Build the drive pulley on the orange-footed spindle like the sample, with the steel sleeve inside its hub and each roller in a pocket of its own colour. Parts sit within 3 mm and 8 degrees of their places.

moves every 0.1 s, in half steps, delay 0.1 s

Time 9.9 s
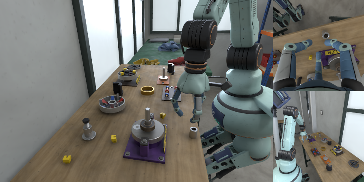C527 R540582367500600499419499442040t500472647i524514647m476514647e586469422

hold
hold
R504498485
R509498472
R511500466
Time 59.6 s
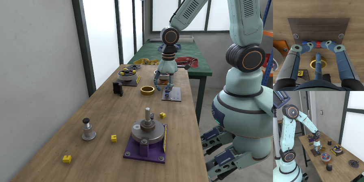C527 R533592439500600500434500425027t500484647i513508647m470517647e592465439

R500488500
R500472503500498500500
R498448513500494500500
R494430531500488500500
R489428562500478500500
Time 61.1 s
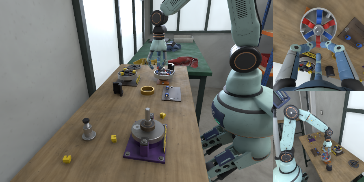C527 R527576480500600500481500402027t500484646i512507646m470517647e591466445

hold
R500502500
R498504499501496498500
R498508499501494498500
R500516500
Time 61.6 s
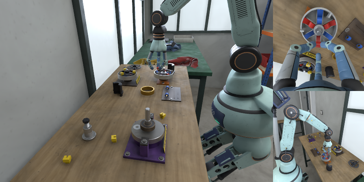C527 R527577479500600501483501401027t500484646i512507646m470517647e591466445

R500524500500498500500
R500526500
R500526500
R500520500
R500512500
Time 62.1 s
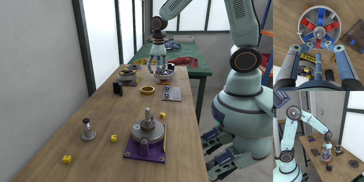C527 R527583479501600501484501401027t500484646i512507646m470517647e588467446

hold
hold
hold
Rt500495500i503502500
Rt500496499
Rt500496499
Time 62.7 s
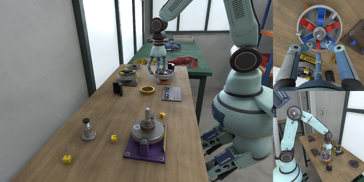C527 R527584479501600501484501401029t500482646i513508646m470517647e587467447

Rt500498500i503502500
Ri504502500
Rt500500501i503501500
hold
hold
hold
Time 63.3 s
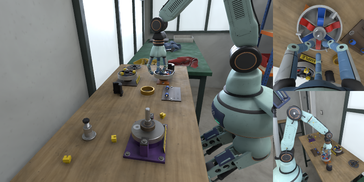C527 R527584479500600501484501401035t500479647i518510646m470517647e587467447

R500488500
R500472500
R501454498
R502446494500502500500
R506458479500512500500
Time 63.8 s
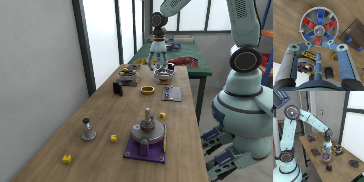C527 R527577479500600501484501401035t500479647i518510646m470517647e590466445

R510480460498524499500
R518508429498538499500
R525530406498550499500
R529546402497552500500
R527554410497550500500
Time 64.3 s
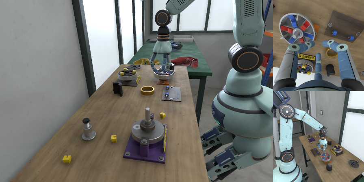C527 R531577462501600501453501412035t500479647i518510646m470517647e598464441

R519546434497538500500
R511532458497522500500
R506516482500510500500
hold
R500500500
